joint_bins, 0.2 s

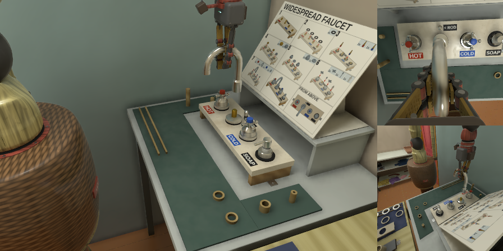R joints -23 15 28 83 0 54 9, 589 234 264, 0 0 -100, 24 -97 0, 15. Torso joints 253. Camera 397 -597 599, 8 83 -55, 100 -10 -1

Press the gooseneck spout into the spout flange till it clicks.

129 128 130 129 128 125 127 11 128
